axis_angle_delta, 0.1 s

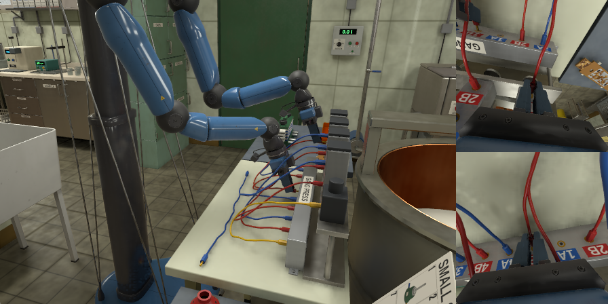R 523 63 54, 37 1 -93, -1 100 1, 11. L 591 231 185, 38 0 -93, -2 100 0, 11. Base. Camera 639 -951 584, -29 88 -37, 95 32 0

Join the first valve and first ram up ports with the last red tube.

right position: 1.1 0.1 0.1; rotation: 0.15 -0.97 0.20 0.4; gripper: 0.0
left position: 1.0 0.0 0.0; rotation: 0.14 -0.70 -0.70 0.7; gripper: 0.0
base: 0.0 0.0 0.0
